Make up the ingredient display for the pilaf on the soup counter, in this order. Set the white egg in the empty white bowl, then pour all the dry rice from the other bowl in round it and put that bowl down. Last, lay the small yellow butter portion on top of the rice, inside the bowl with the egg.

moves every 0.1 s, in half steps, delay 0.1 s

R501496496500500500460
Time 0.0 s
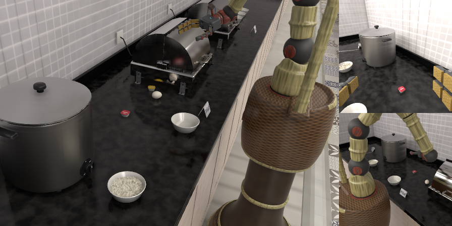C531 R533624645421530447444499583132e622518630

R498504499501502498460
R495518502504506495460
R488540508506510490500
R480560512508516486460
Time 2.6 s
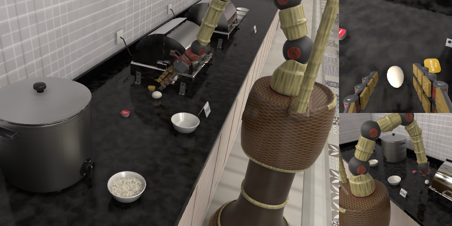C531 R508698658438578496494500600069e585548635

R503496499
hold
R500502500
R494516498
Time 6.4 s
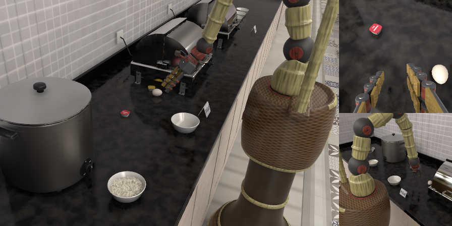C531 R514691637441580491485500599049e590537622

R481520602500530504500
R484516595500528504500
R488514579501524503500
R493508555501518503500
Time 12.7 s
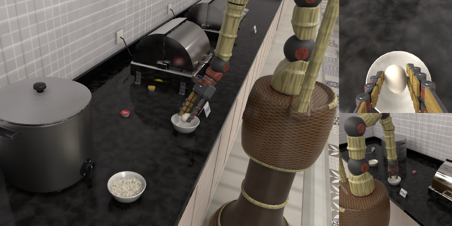C531 R537701582453584472448500586044e590539598

R504544501
R504534501500500500510
R504518501500500500509
hold
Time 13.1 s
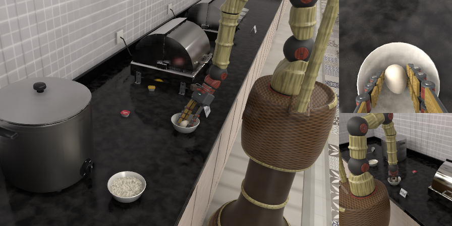C531 R537710582453584472448500585044e585548599

hold
hold
hold
hold
hold
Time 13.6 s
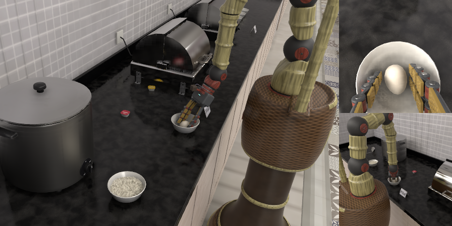C531 R537711582453584472448500586053e584549599

R506480502
R509460504
R512434507
R515418506500502500479
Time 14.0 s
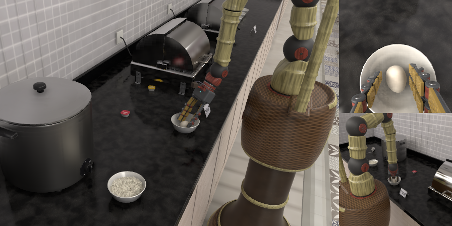C531 R538705583453584472448500586053e587545599

R509408495498502499500
R498410478496502499500
R473436444492504499500
R451468412490506498500
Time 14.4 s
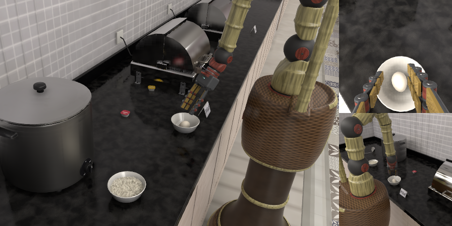C531 R539687580453584472450501587043e599529596

R439490394489508496500
R436496391487510495500
R438496391486510497500
R441496393486508497500
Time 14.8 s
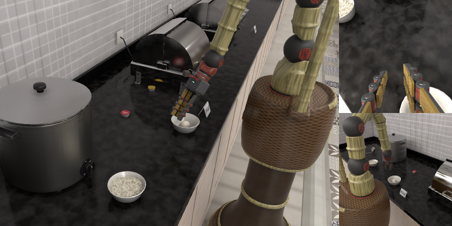C531 R525685557454583469456509590032e595529584

R441496395486508497500
R439496394486508497500
R438496391486510497500
R438498391486510497500
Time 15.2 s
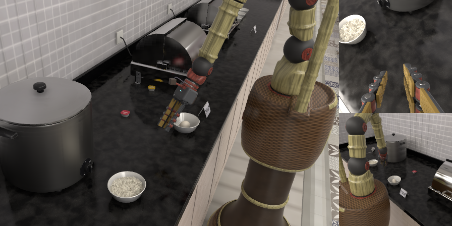C531 R511685534454582465463519591032e587533572

R440498392489508496500
R439500394489508496500
R437504398488508497500
R442512404488508497500
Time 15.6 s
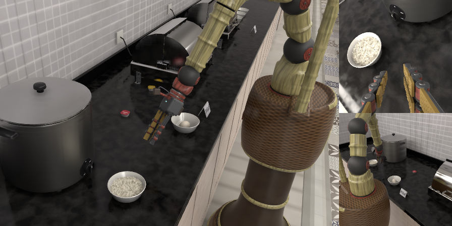C531 R497686511455580461470527592032e580539560

R446520418491506496500
R455528435493504497500
R469530460
R482524480
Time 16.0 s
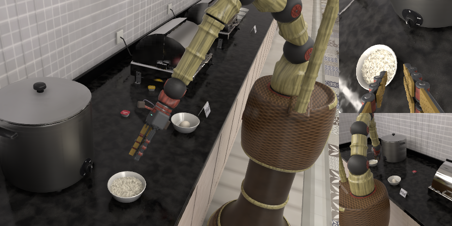C531 R485692494456580459475533591032e571548550

R494510493
hold
hold
R493512495
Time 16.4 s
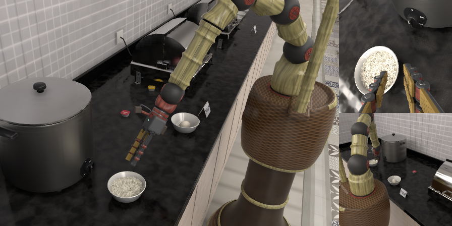C531 R483695493455579459475533591032e569553548

R484530487
R477542482
R473542481499500502468
R481538484
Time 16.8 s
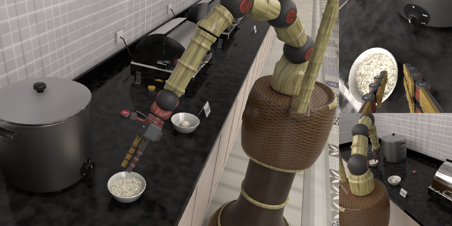C531 R479702489455579459475533591032e565559546

R486526486
R494510493
hold
R504496501
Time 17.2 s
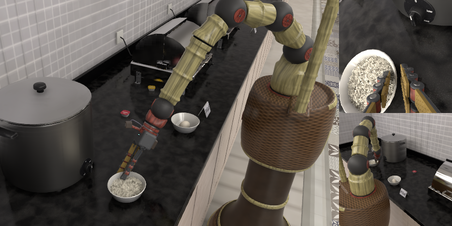C531 R475708487455579458474533591016e562567543

hold
hold
hold
hold
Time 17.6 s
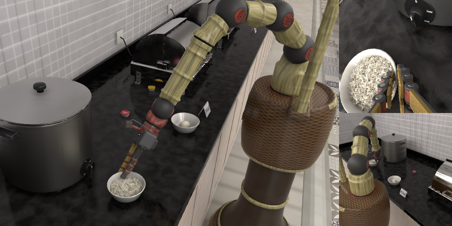C531 R476708487455579458474533591007e562567543

hold
hold
hold
hold
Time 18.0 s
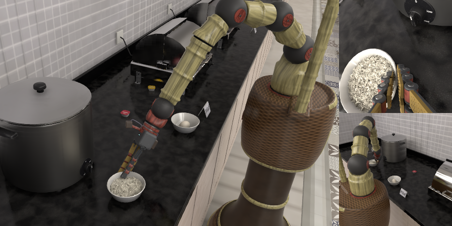C531 R475708487455579458474533591007e562567543

hold
hold
hold
hold
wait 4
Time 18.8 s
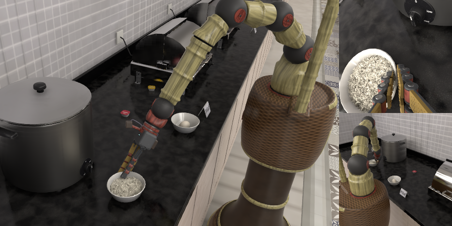C531 R475708487455579458474533591007e562567543

hold
R504494501
R504478501
R504458501
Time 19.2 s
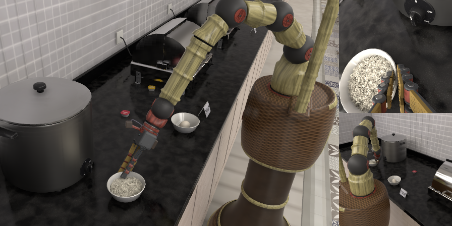C531 R475708487455579458474533591007e562567543

R505426504
R514410514
R521410534498500499500
R529424557500500500500
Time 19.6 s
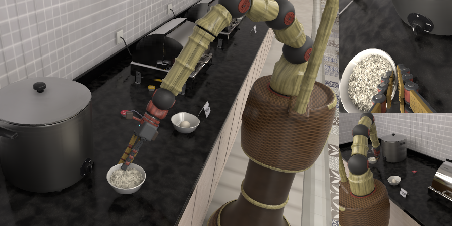C531 R476696488455579459474532591007e566556545

R536450577502500501500
R542472590
R545488598503500499500
R544492599503500499500
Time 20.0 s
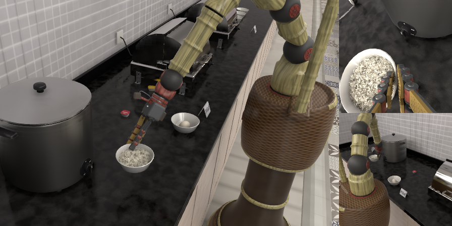C531 R483685503455580460474531592007e572543555

R546496600503500499500
R547496598503500499500
R547496598503500499500
R547496598503500499500
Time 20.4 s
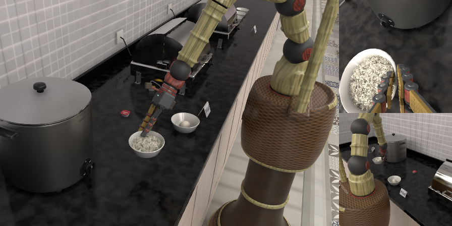C531 R492684524455581462474528592007e576537566

R546496600
R546494600502502501500
R546496600504502500500
R545496598
